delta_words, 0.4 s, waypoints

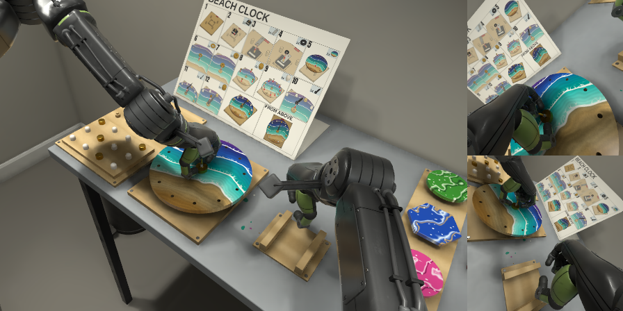R 140 492 391, 0 100 0, -13 0 99, 10, tips 17 29 106, 17 65 107, 6 43 74, -10 40 66, -22 39 60. L -40 534 530, 0 100 0, -61 0 -79, 17, tips 17 -25 107, 17 -69 108, 6 -44 74, -10 -40 66, -21 -39 59. Base. Camera 571, 4 68 73, 100 -6 0

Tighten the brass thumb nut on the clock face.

R right 0 tipaway 0 close 1t500499500i500500500m500499500r500500499l500500500 L near 2 cw 1 close 7t501495500i501506500m501500500r500500499l500500500 B500500500
